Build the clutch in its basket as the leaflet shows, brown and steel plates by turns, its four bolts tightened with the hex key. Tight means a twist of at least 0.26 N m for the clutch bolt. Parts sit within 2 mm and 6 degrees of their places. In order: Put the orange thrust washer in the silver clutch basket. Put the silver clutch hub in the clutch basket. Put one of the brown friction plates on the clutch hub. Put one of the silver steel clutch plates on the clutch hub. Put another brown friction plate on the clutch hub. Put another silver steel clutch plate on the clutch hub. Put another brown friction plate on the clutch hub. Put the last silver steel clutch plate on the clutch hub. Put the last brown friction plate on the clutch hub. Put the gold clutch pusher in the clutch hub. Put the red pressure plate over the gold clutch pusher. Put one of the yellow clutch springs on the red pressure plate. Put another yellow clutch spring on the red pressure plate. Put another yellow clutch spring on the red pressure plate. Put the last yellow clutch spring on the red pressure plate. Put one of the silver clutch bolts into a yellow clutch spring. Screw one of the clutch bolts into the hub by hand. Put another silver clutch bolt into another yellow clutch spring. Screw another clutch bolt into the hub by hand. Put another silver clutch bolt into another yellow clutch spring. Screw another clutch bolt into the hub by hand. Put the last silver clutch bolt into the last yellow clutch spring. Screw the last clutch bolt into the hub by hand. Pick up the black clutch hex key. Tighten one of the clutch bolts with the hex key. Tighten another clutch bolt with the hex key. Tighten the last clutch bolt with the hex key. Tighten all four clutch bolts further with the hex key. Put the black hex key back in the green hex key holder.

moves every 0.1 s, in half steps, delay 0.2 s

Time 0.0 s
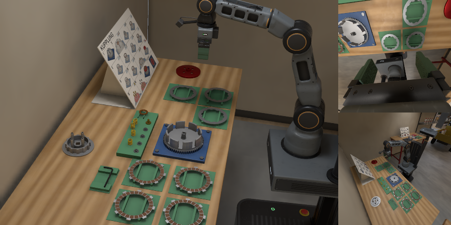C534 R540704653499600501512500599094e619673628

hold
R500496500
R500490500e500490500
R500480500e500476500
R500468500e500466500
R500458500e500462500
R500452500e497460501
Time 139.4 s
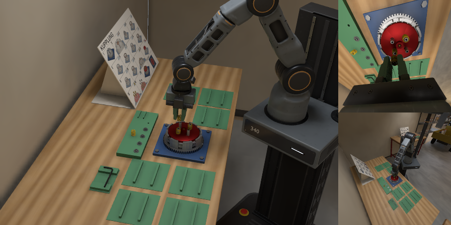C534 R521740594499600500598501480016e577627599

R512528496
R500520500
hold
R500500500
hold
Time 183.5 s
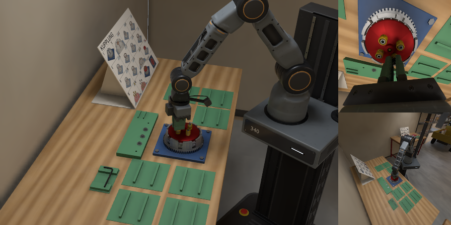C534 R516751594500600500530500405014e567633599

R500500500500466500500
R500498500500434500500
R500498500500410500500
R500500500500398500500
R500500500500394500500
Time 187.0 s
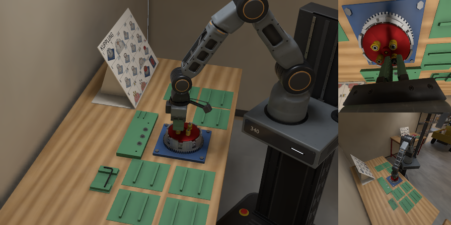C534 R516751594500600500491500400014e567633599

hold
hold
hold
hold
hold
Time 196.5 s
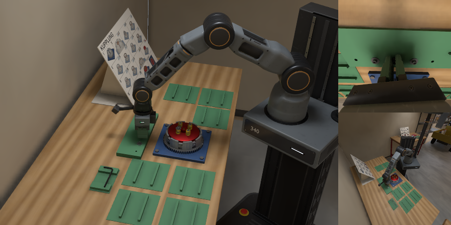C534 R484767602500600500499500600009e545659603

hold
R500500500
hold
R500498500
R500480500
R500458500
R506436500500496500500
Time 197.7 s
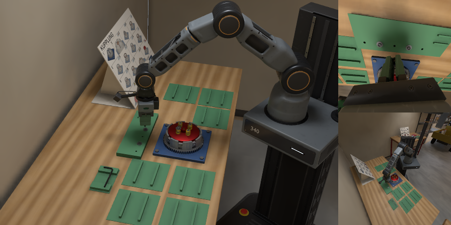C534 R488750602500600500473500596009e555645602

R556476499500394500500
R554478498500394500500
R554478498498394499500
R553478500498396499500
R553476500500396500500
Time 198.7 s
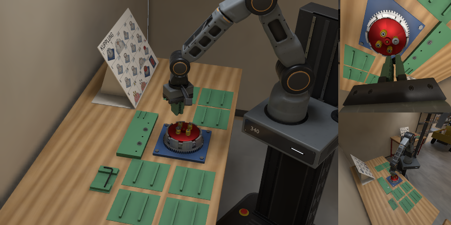C534 R518737601499600500424500435009e578626602

R534516500500434500500
R520540499500466500500
R509548499499486497500
R504538501
R499520502
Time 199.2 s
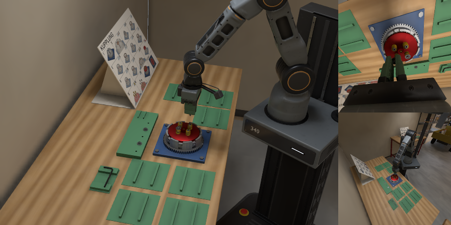C534 R527740601500600500475500403009e581625602

R500506500
hold
R500500500
hold
hold
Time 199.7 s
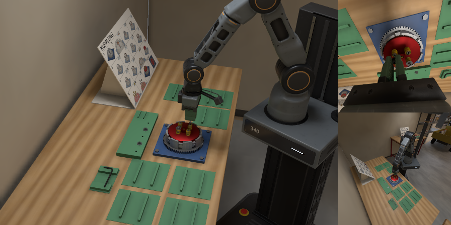C534 R527745601501600500477500403009e577627602

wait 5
R500508500501500503500
R500514500
R501512498
hold
hold
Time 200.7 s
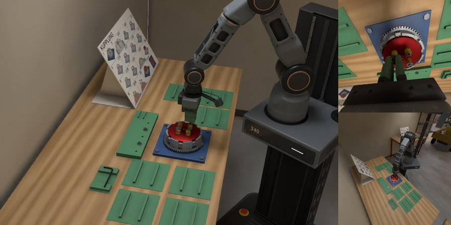C534 R527747601500600500477500403009e576627602

hold
R499500502
R497504501
R497508501
R500510500
R500510500
R500510500
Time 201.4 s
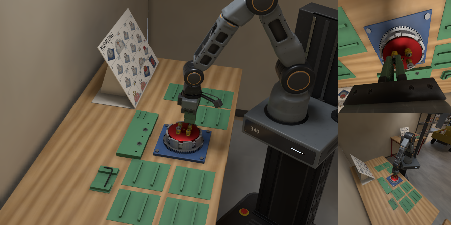C534 R527748601500600500477500403009e574628602

R500508500
hold
R500500500
hold
hold
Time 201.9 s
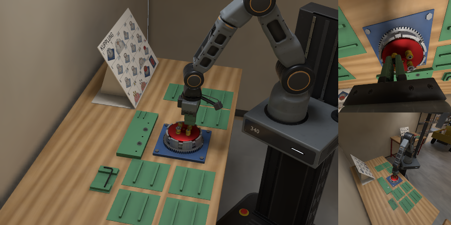C534 R527750601500600500477500403009e573629602

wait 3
R500500500500534500500
R500500500500570500500
R500500500500590500500
R498500499500600500500
R498500499500604500500
R498500499500604500500
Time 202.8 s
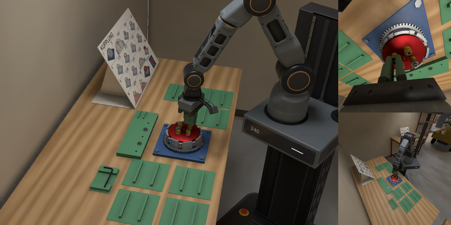C534 R527750601500600500438500422009e573629602

R498500499500606500500
R498500499500606500500
R498500499500606500500
R498500499500606500500
R498500499502606501500
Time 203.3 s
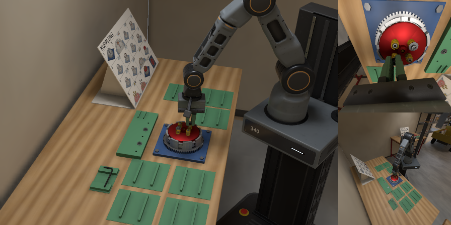C534 R527750601500600500402500520009e573629602

R498500499502606501500
R498500499500606500500
R498500499500606500500
R498500499500606500500
R498500499500606500500
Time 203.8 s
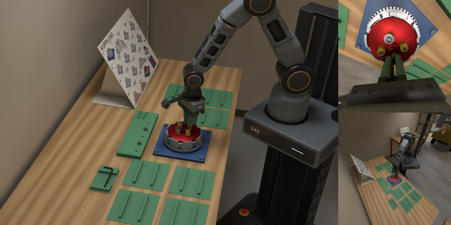C534 R527750601500600500464500593009e573629602

R497500501502606501500
R499500502502606501500
R500500500500606500500
R498500499500606500500
R498500499502606501500
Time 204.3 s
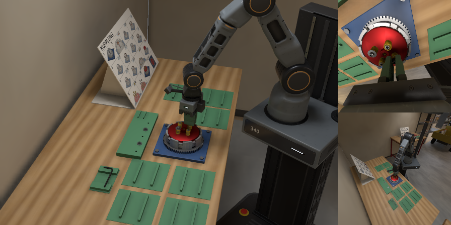C534 R527750601500600500551500586009e573629602

R500500500502604501500
R499500502501606503500
R499500502500606500500
R500500500500606500500
R500500500502606501500
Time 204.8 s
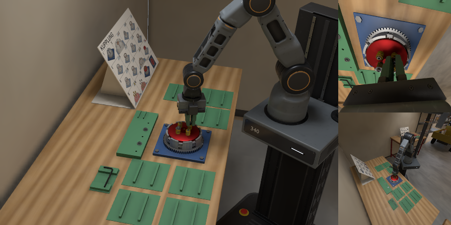C534 R527750601500600500600500493009e573629602

R500500500502606501500
R500500500500604500500
R500500500500594500500
R500500500500580500505
R500500500500546500500
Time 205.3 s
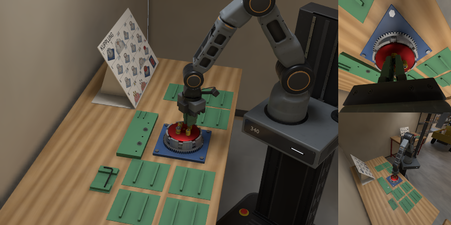C534 R527750601500600500556500417009e573629602

R500500500500516500500
hold
R500500500500494500500
R500500500500464500500
R500500500500434500500
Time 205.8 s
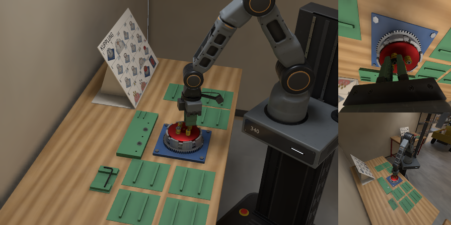C534 R527750601500600500522500402014e573629602

R500498500500412500500
R500498500500398500500
R500500500500392500500
R500500500498392499500
R500500500498394499500
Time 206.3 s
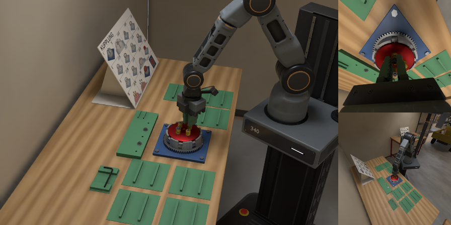C534 R527750601500600500576500435014e573629602

R500500500500394500500
R500500500500392500500
R500500500498392499500
R500500500498394499500
R500500500500394500500
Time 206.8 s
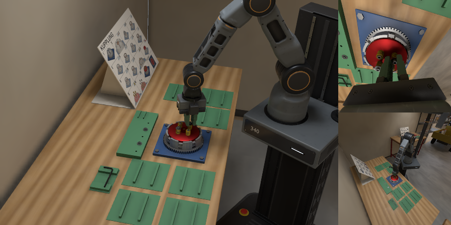C534 R527750601500600500592500540014e573629602

R500500500500392500500
R500500500498392499500
R500500500498394499500
R500500500500394500500
R500500500500392500500
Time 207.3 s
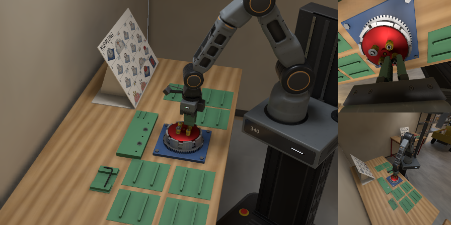C534 R527750601500600500514500599014e573629602

R500500500498392499500
R500500500498394499500
R500500500499394502500
R500500500499392502500
R500500500500392500500
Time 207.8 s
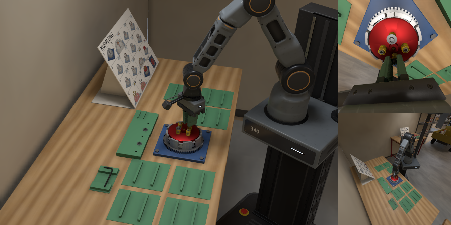C534 R527750601500600500424500565014e573629602

R500500500500394500500
R500500500500394500500
R500500500500392500500
R500500500500392500500
R500500500498394499500
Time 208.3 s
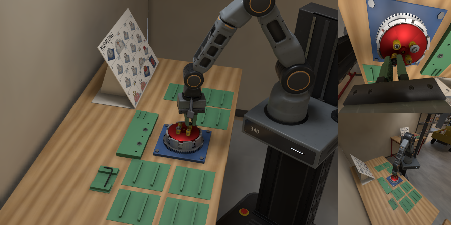C534 R527750601500600500402500479014e573629602

R500500500498396499500
R500500500500404500500
R500500500500420500500
R500500500500452500500
hold
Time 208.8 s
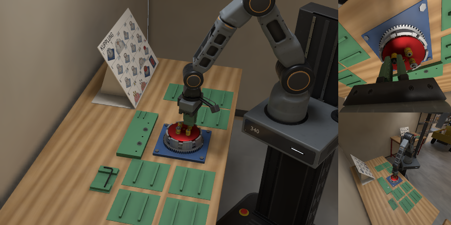C534 R527750601500600500470500404014e573629602

hold
R500500500500500500494
hold
hold
hold
hold
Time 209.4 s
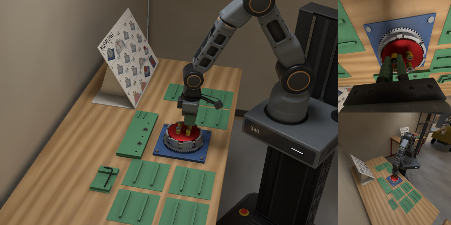C534 R527750601500600500484500401010e573629602

hold
R500500500500534500497
R500500500500570500500
R500500500500592500500
R500500500500602500500
R500500500500606500500
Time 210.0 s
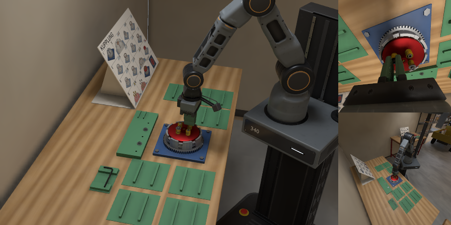C534 R527750601500600500459500409009e573629602

R500500500502608501500
R500500500502608501500
R499500497500606500500
R498500499500606500500
R498502499500608500500
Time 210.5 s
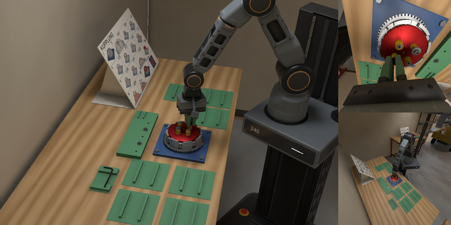C534 R527750601500600500401500484009e573629602

R498502499500608500500
R498502499500606500500
R498502499502606501500
R498502499502608501500
R498502499500608500500
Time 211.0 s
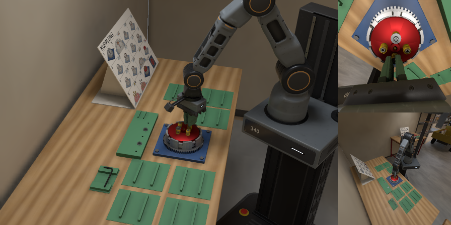C534 R527750601500600500434500575009e573629602

R498502499500608500500
R498502499500608500500
R497502501500606500500
R497502501502606501500
R497502501502608501500
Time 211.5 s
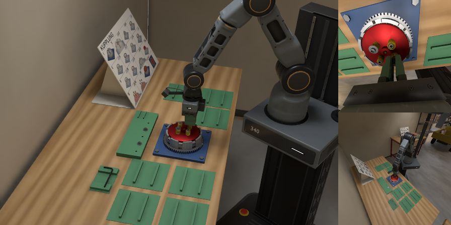C534 R527750601500600500530500595009e573629602

R497502501500608500500
R497502501500606500500
R497502501502606501500
R497502501502608501500
R499502502502608501500
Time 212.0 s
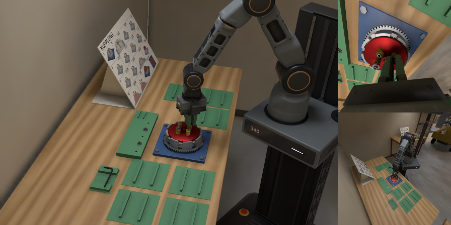C534 R527750601500600500599500515009e573629602

R499502502502606501500
R500502500502606501500
R500502500500606500500
R500502500500596500500
R500502500502580501505
